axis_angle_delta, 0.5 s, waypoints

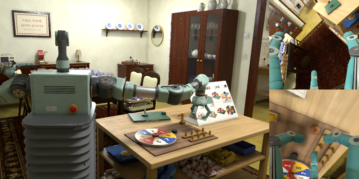R 176 -802 91, 0 0 -100, -95 -31 0, 47, tips 0 -32 132, 27 16 133, -27 16 132. L 437 310 317, 39 -85 -35, -92 -33 -21, 142, tips 0 82 147, 71 -41 147, -71 -41 147. Base. Camera -1226 -270 572, 97 -9 -20, -8 -100 2

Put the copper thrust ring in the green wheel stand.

right position: -0.1 -0.3 -8.7; gripper: 4.7; thumb: 0.0 0.0 0.0; index: 0.0 0.0 0.0; middle: -0.1 0.0 0.0
left position: 0.0 0.0 0.0; rotation: 0.36 0.92 -0.16 0.1
base: 0.0 0.0 0.0
